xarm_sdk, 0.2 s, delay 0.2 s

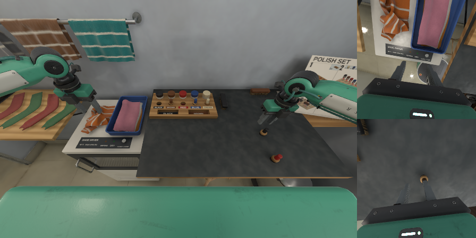R 467 -410 942, -1 0 -100, 1 -100 0, 36. L 477 381 1009, 0 0 -100, 0 -100 0, 58. Base. Head 0 52. Camera 129 0 1394, 61 0 -79, 0 -100 0
right.set_servo_cartesian([467.2, -409.8, 942.2, 179.8, 0.3, 0.4])
right.set_gripper_position(281)
left.set_servo_cartesian([477.3, 381.1, 1009.1, -179.8, 0.1, 0.1])
left.set_gripper_position(445)
base.move(0.0, 0.0, 0.0)
head.move(0.1, 51.9)

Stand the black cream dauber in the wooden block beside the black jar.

right.set_servo_cartesian([451.9, -433.9, 934.0, 179.7, 0.4, 0.4])
left.set_servo_cartesian([477.2, 381.1, 1009.5, -179.8, 0.1, 0.1])
base.move(0.0, -0.1, 0.0)
